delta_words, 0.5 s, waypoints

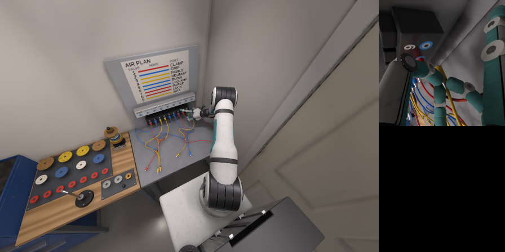R -5 802 795, -72 55 42, -4 57 -82, 9, tips 0 -10 130, 95 -31 143, 10 10 132, -10 9 132, -96 -31 143. Base. Camera 880, 0 77 64, 100 0 0

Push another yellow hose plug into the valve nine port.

R near 1 close 9t500503499i505498496m495497498r505498498l496499497 B500500500
